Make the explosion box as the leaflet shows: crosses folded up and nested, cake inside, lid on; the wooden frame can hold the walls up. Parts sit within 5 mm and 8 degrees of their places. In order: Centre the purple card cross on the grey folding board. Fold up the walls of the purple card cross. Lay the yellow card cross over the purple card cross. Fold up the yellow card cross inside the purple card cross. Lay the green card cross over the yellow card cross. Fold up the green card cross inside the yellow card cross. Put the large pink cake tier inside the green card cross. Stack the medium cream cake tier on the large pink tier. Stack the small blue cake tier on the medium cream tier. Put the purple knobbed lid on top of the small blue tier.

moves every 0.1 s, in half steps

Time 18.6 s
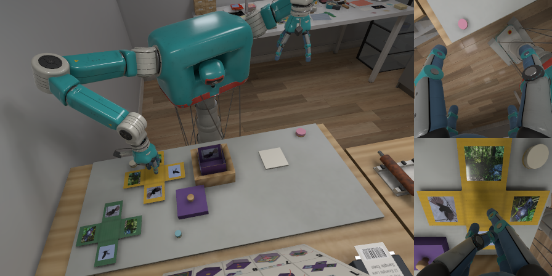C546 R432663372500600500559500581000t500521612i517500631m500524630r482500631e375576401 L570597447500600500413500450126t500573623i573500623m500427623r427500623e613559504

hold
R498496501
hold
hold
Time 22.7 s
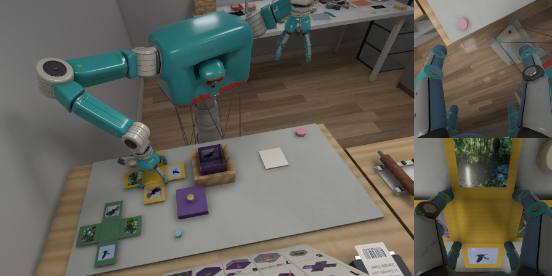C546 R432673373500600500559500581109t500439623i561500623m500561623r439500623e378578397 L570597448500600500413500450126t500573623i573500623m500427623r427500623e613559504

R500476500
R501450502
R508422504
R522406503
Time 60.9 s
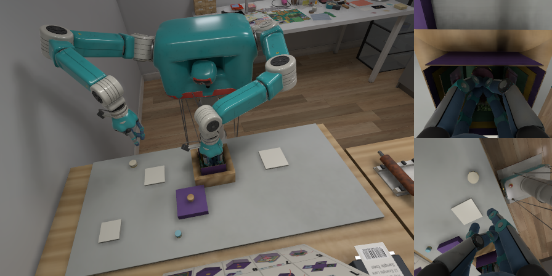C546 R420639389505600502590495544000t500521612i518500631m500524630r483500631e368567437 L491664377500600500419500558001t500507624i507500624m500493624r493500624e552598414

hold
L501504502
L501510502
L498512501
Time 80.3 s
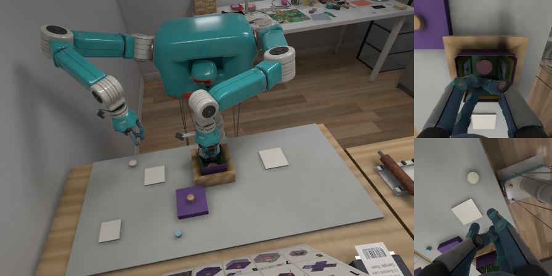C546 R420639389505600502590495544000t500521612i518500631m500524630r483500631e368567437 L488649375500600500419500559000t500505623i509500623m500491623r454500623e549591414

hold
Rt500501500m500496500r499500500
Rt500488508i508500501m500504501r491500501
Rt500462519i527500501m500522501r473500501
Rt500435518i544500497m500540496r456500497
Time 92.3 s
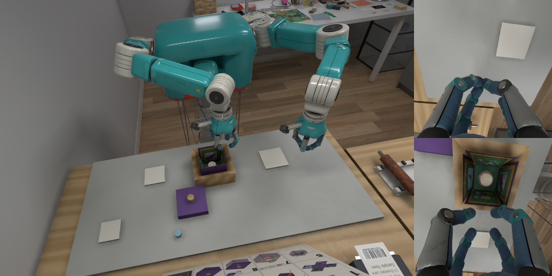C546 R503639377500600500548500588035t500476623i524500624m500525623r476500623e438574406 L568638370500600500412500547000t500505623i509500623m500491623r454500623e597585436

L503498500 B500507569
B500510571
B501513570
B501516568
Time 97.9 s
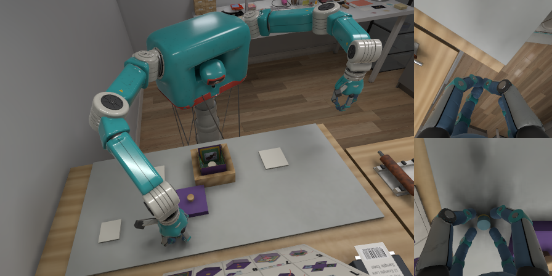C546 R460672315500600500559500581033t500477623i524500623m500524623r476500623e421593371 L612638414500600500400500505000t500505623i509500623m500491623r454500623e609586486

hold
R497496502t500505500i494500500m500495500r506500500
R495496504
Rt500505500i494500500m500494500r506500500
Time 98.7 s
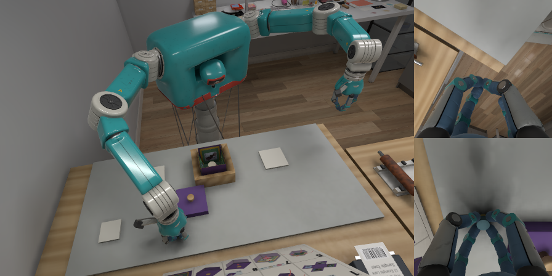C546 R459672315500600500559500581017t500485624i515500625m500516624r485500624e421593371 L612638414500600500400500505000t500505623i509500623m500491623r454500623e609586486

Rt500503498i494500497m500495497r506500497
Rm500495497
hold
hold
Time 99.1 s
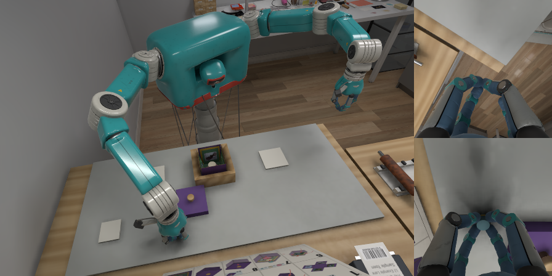C546 R459672315500600500559500581016t500485623i515500624m500515623r485500624e421593371 L612638414500600500400500505000t500505623i509500623m500491623r454500623e609586486

hold
R498476501
R501454504
R506438518
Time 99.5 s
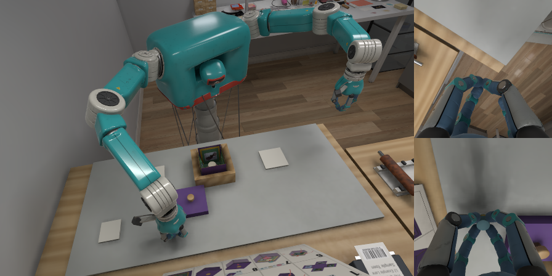C546 R460666316500600500559500581016t500485623i515500624m500515623r485500624e420591372 L612638414500600500400500505000t500505623i509500623m500491623r454500623e609586486

R513434535
R522440561e475448513
R530450582
R536458593
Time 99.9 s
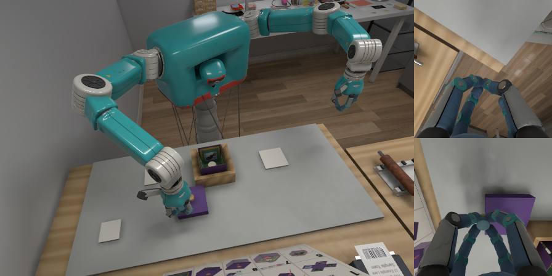C546 R465654330500600499559501581016t500485623i515500624m500515623r485500624e414580375 L612638414500600500400500505000t500505623i509500623m500491623r454500623e609585486

R535464596
R536468597
R538472599503500500500
R538480599e508474507
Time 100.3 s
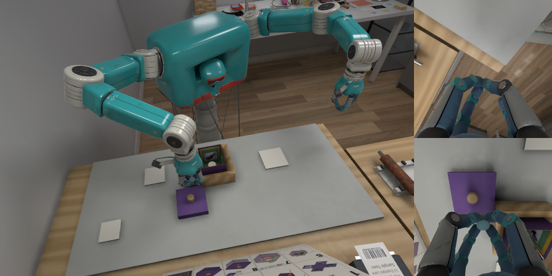C546 R474648351500600499559500581016t500485623i515500624m500515623r485500624e410575377 L612638414500600500400500505000t500505623i509500623m500491623r454500623e609586486

R539484598
R539490598
R537494594
R528496576
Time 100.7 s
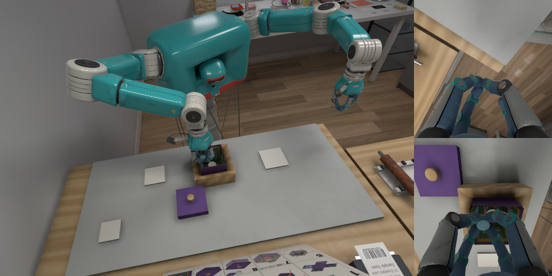C546 R483647371500600500559500581016t500485623i515500624m500515623r485500624e414570378 L612638414500600500400500505000t500505623i509500623m500491623r454500623e609586486

R519496553
R508496529
R503498510
hold
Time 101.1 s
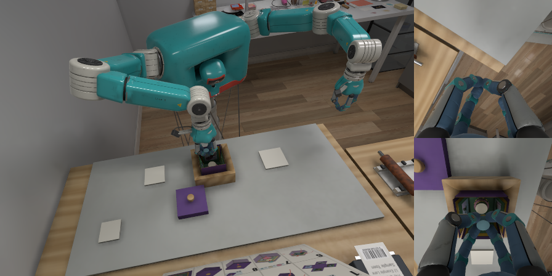C546 R485647376501600500559500581016t500485623i515500624m500515623r485500624e416569378 L612638414500600500400500505000t500505623i509500623m500491623r454500623e609586486

hold
hold
hold
hold
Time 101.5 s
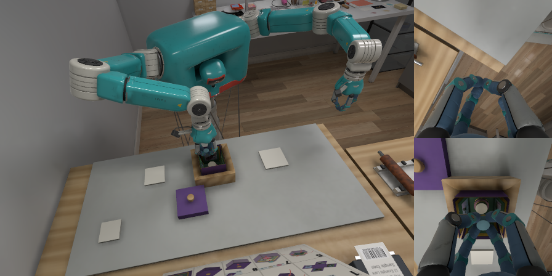C546 R485647376501600500559500581016t500485623i515500624m500515623r485500624e417570378 L612638414500600500400500505000t500505623i509500623m500491623r454500623e609586486

R497498500
hold
hold
hold
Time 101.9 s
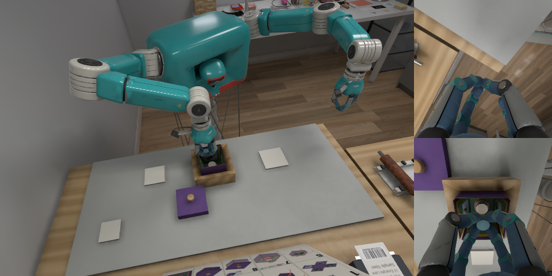C546 R485647376501600500559500581016t500485623i515500624m500515623r485500624e416570378 L612638414500600500400500505000t500505623i509500623m500491623r454500623e609586486

R512512503e523496498
R524530502e539506492
R521552502
R508566501
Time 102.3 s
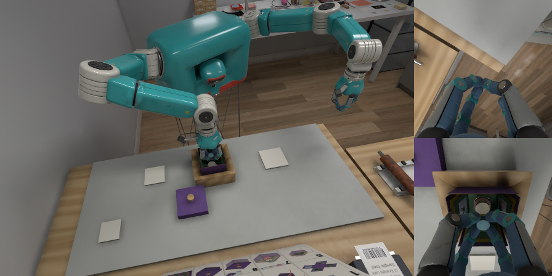C546 R489656376500600500559500581016t500485623i515500624m500515623r485500624e422572376 L612639414500600500400500505000t500505623i509500623m500491623r454500623e609585486

R500556500500500500500
R500536500
R500516503
hold
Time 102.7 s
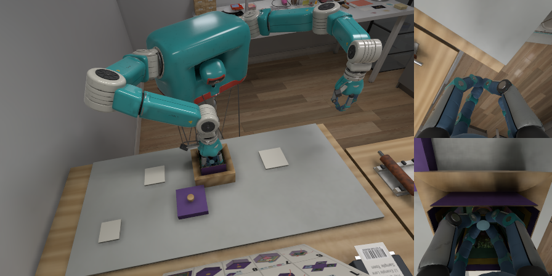C546 R489663376500600500559500581016t500485623i515500624m500515623r485500624e425576374 L612638414500600500400500505000t500505623i509500623m500491623r454500623e609585486

hold
R500496500
Rt500502499i496499498m500496498r504499498
Rt500501500i499500500m500499500r501500500
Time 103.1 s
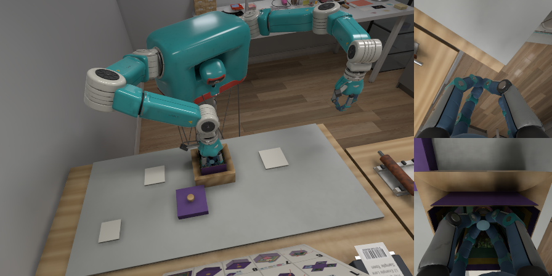C546 R489663376500600500559500581016t500485623i515500624m500515623r485500624e425576374 L612638414500600500400500505000t500505623i509500623m500491623r454500623e609585486

R498496501t500499500i501500500m500501500r499500500
Rt500498500i502500500m500502500r498500500
Rt500496500i503500500m500503500r497500500
Rt500495500i504500500m500505500r496500500
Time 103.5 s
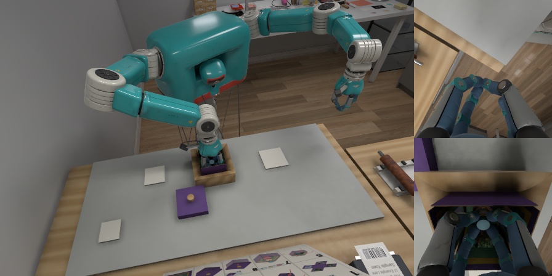C546 R489663376500600500559500581022t500482623i517500624m500517624r483500624e425576374 L612638414500600500400500505000t500505623i509500623m500491623r454500623e609585486

Ri505500500r495500500
hold
R498494501t500498500i504500499m500503499r496500499
R498478501t500495500i506500499m500505499r494500499
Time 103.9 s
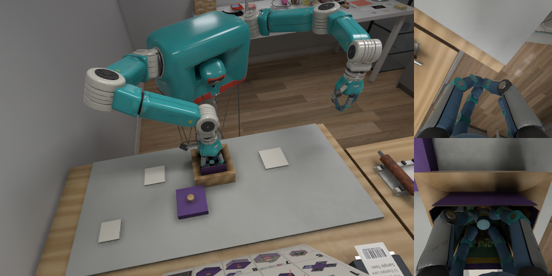C546 R489663376500600500559500581029t500479623i522500623m500521623r479500623e424576374 L612638414500600500400500505000t500505623i509500623m500491623r454500623e609585486

R500458503
R500436503
R496424498e483466515
R487434479e476470515
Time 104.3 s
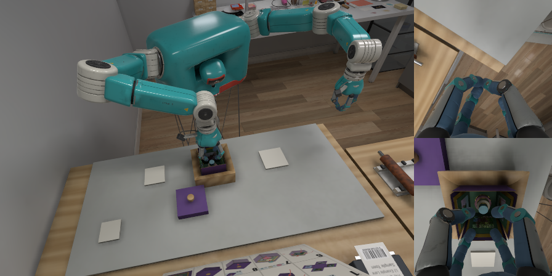C546 R488649375500600500559500581037t500475623i526500623m500525623r474500623e421571376 L612638414500600500400500505000t500505623i509500623m500491623r454500623e609585486

R475452456
R464478434
R458496422
R454508417
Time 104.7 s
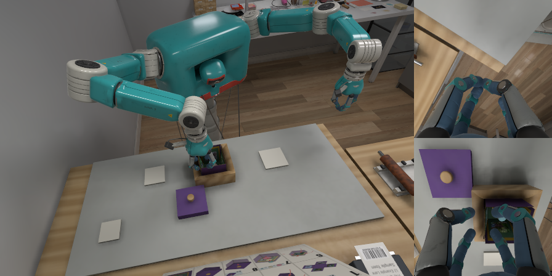C546 R480646360500600501559499581038t500475623i526500623m500526623r474500623e414571378 L612638414500600500400500505000t500505623i509500623m500491623r454500623e609586486

R454514417
R457526425e489518495
R464536434497502500500e496516495
R475536452
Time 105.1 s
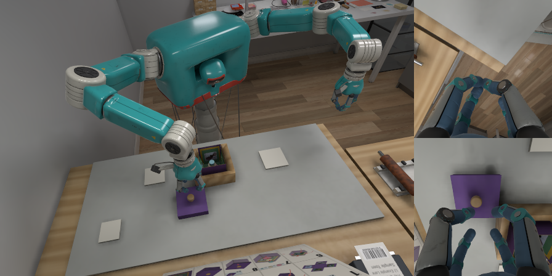C546 R471652344500600500560500580038t500475623i526500623m500526623r474500623e411575377 L612638414500600500400500505000t500505623i509500623m500491623r454500623e609585486

R482530469
R489514485
R496502498
hold
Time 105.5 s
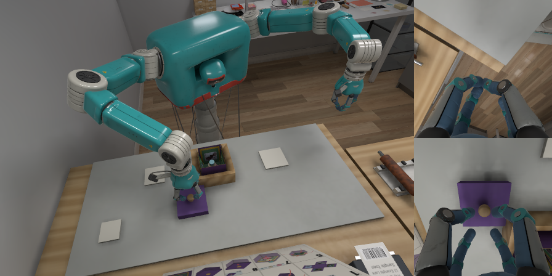C546 R470656341500600500560500580038t500475623i526500623m500526623r474500623e411577376 L612638414500600500400500505000t500505623i509500623m500491623r454500623e609585486

R500498503500500500500
hold
R498508501
R500520503
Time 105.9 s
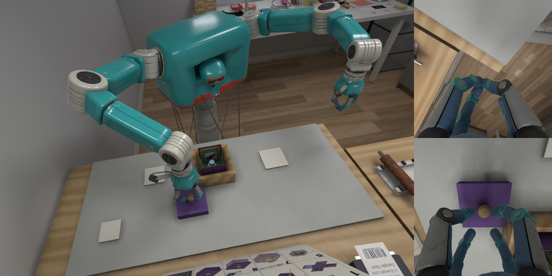C546 R470657341500600500560500580038t500475623i526500623m500526623r474500623e411578376 L612638414500600500400500505000t500505623i509500623m500491623r454500623e609585486

R498532504
R498536504
R498532504
R500524503
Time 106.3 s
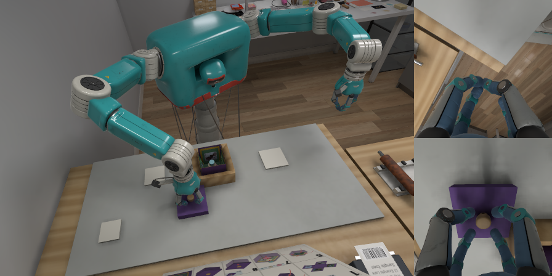C546 R470665342500600500559500580038t500475623i526500623m500526623r474500623e412581375 L612638414500600500400500505000t500505623i509500623m500491623r454500623e609585486

R498514501
hold
hold
hold
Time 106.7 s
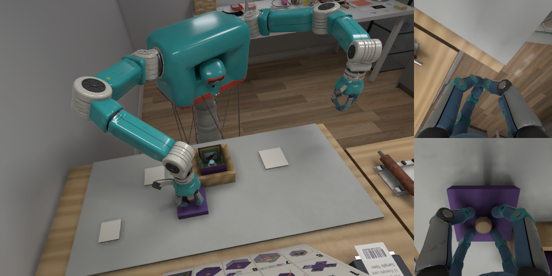C546 R469666342500600500559500580038t500475623i526500623m500526623r474500623e413582374 L612638414500600500400500505000t500505623i509500623m500491623r454500623e609585486

Rt500505500i496500500m500496500r504500500
hold
Rt500505500i496500500m500496500r504500500
Rt500505500i495500500m500496500r504500500
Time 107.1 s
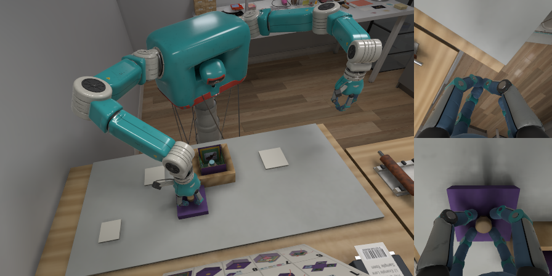C546 R469666342500600500559500580029t500480623i523500623m500522623r477500623e413582374 L612638414500600500400500505000t500505623i509500623m500491623r454500623e609585486

Rt500505500m500496500r504500500
Rt500505500i495500500m500496500r504500500
Rt500505500i495500500m500496500r504500500
Rt500505500i495500500m500495500r504500500
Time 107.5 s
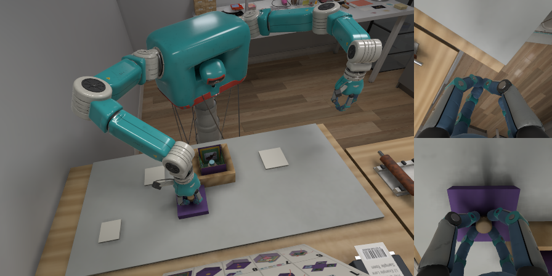C546 R469666342500600500559500580021t500485624i518500623m500519623r482500623e413582374 L612638414500600500400500505000t500505623i509500623m500491623r454500623e609585486

Rt500500499i495500500m500501500r505500500
Rt500499499i500500499r505500500
Rt500505498i496500498m500494498r503500499
Rt500509497i490500496m500489496r508500496
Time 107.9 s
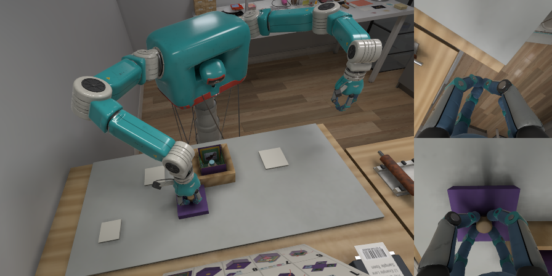C546 R470666342500600500559500580020t500485623i518500623m500519623r484500624e413582374 L612638414500600500400500505000t500505623i509500623m500491623r454500623e609585486

Rt500511496i487500494m500486494r511500494
Rt500508496i489500495m500489495r509500495
hold
hold
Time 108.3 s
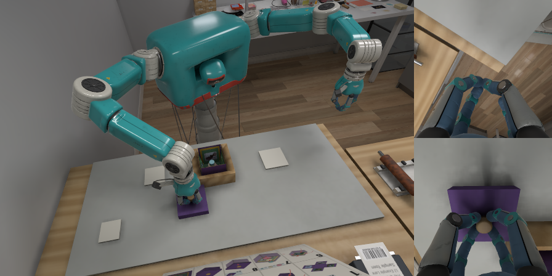C546 R469666342500600500559500580019t500486623i516500623m500518623r484500623e413582374 L612638414500600500400500505000t500505623i509500623m500491623r454500623e609585486

R500478503
R500454503
R498426501500498500500e491466511
R500408503t500508496i489500495m500488495r509500496
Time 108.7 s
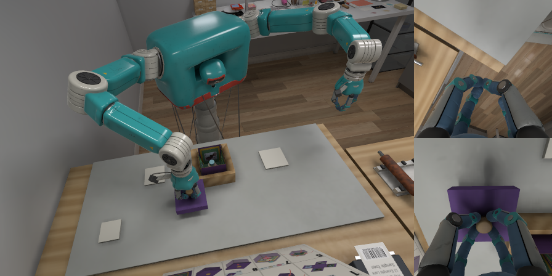C546 R469655342500600500559500581019t500486623i516500623m500518623r484500623e411578376 L612638414500600500400500505000t500505623i509500623m500491623r454500623e609586486

R504400512t500509496
R509404526
R521420549i488500494m500487494r510500495
R532442571
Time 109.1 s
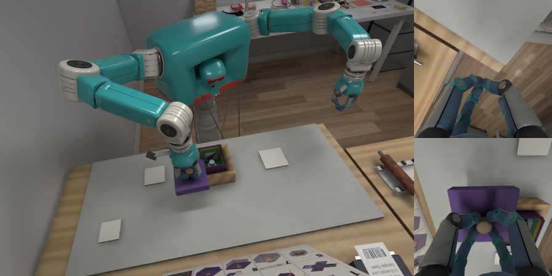C546 R473637349500600500559500581019t500486623i516500623m500518623r484500623e409571379 L612638414500600500400500505000t500505623i509500623m500491623r454500623e609585486

R537468584e513472508
R541488589500502500500t500510495m499486494
R540506592i487500494
R537518584
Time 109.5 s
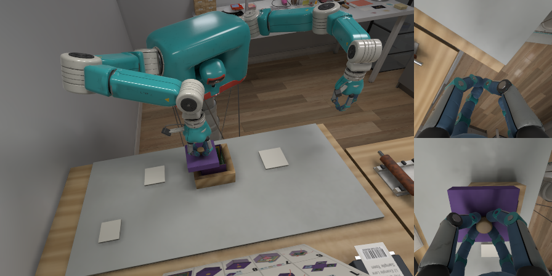C546 R482636368500600499560501580019t500486623i516500623m500518623r484500623e412566380 L612638414500600500400500505000t500505623i509500623m500491623r454500623e609585486

R526528560503500500500m499485493r511500495
R513532535m499485493
R503520515t500511495i486500493m499485493
Rm499485493
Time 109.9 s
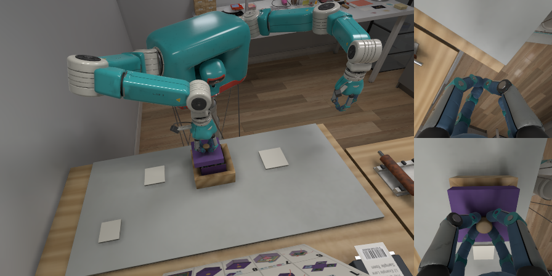C546 R485641375500600500560500580018t500486623i516500623m500518623r484500623e416567379 L612638414500600500400500505000t500505623i509500623m500491623r454500623e609585486

hold
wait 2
R502500503
R507502502
R510504503
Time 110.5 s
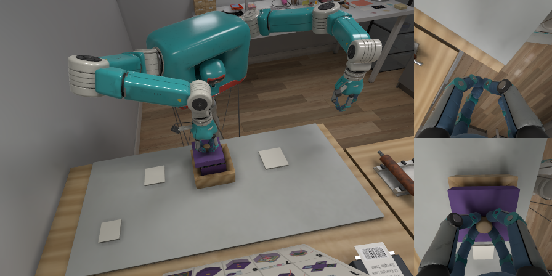C546 R486642375500600500560500580018t500487623i516500623m500518623r484500623e417568378 L612638414500600500400500505000t500505623i509500623m500491623r454500623e609585486

R508504501
R507504502t500511494i486501493m499485493r511501495e510496500
R508504504i486501493m499485492r511501495
R507504502i486501493m499485492r510501495
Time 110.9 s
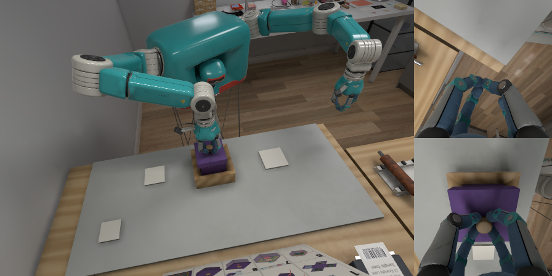C546 R488643375500600500560500580018t500487623i516500623m500518623r484500623e420567378 L612638414500600500400500505000t500505623i509500623m500491623r454500623e609586486

R501508502i486501493m499485492r510501495
R498508501i486501493m499485493r510501495
R498508501i486501493m498485493r510501495
R498508501i486501493m498484493r510501495
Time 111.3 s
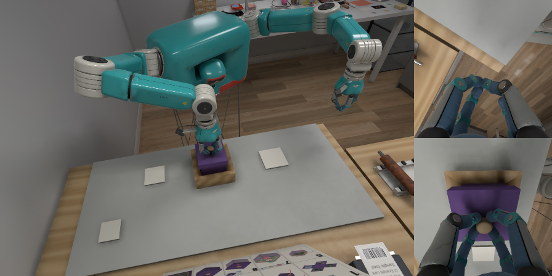C546 R488646375500600500560500580018t500487623i516500623m500518623r484500623e420568377 L612638414500600500400500505000t500505623i509500623m500491623r454500623e609585486

R498508501i486501494m498484493r510501496
R500508503i486501494m498484493r510501496
R500508503i486501493m498484492r510501495
R500508503i486501493m498484492r510501495
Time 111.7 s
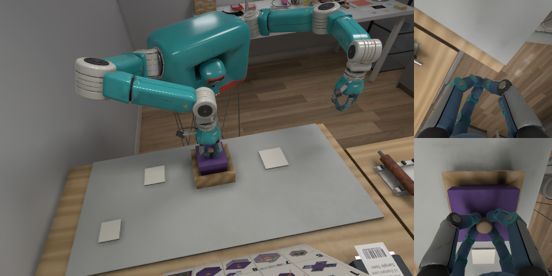C546 R488648375500600500560500580018t500487623i516500623m500518623r484500623e421569377 L612638414500600500400500505000t500505623i509500623m500491623r454500623e609586486

R498508501i486502493m498484492r510502495
R498506501i486502493m498484492r510502495
R500506500i486502493m498484492r510502495
R501506502i486502493m498484492r510502495
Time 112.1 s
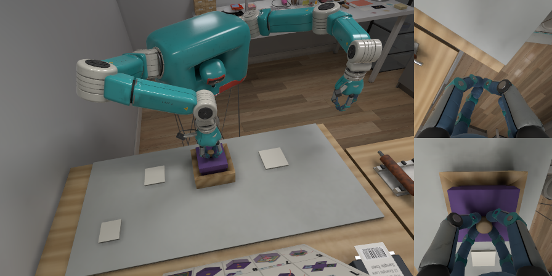C546 R488650375500600500560500580018t500487623i516500623m500518623r484500623e421570376 L612638414500600500400500505000t500505623i509500623m500491623r454500623e609586486

R500504503i486502493m498484492r510502495
R498496501i486502493m498484493r510502496
Ri487502493m498485493r510502496
Ri487502493m498484493r510502496
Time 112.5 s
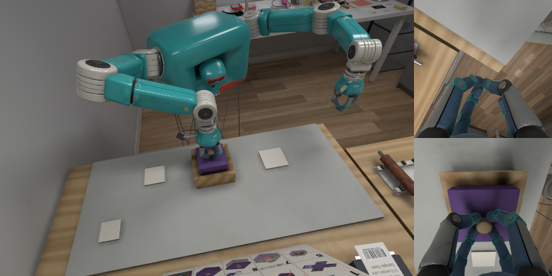C546 R488650375500600500560500580018t500487623i516500623m500518623r484500623e421571376 L612638414500600500400500505000t500505623i509500623m500491623r454500623e609586486

Ri487502493m498484492r510502495
Ri487502493m498484492r510502495
Ri487502493m498484492r510502495
Rt500506497i492501497m499491496r506501498
Rt500501500i499500500m500499500r501500500
R500496503t500499500i501500500m500501500r499500500
R500494503t500497500i502500500m500503500r497500500
R498486501t500496499i503500499m500504499r496500499
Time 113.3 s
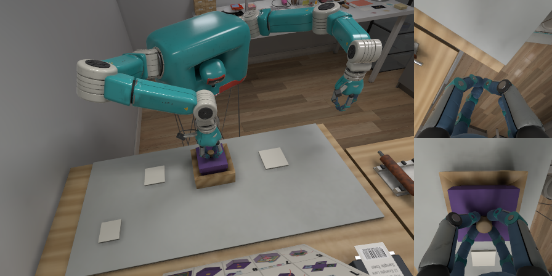C546 R489650375500600500560500580022t500485624i518500624m500520624r482500623e421570377 L612638414500600500400500505000t500505623i509500623m500491623r454500623e609586486

R498472501t500491500i507500500m500507500r493500500
R493454500t500484500i515500500m500514500r485500500
R480436500t500482500i517500500m500516500r483500500
R460432497m500511500r487500500
